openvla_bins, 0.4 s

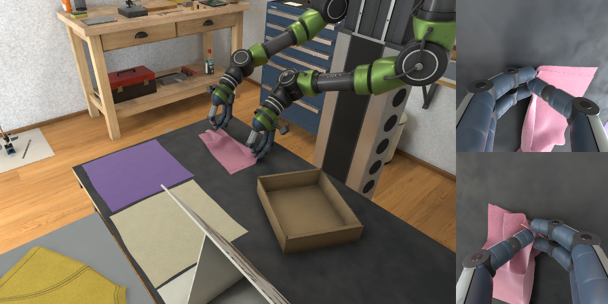R -37 -91 1157, -18 89 41, 66 -20 72, 0, tips 0 -6 142, 12 7 144, -12 7 144. L 90 5 1023, -20 88 43, -77 13 -63, 0, tips 0 4 141, 12 -4 144, -12 -6 144. Base. Camera 617, 1 -82 -58

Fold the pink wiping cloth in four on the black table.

129 123 126 131 130 125 1 128 128 128 128 128 128 128 128 128 128 123 126 131 130 126 0 128 128 128 128 128 128 128 128 128 128 128 128
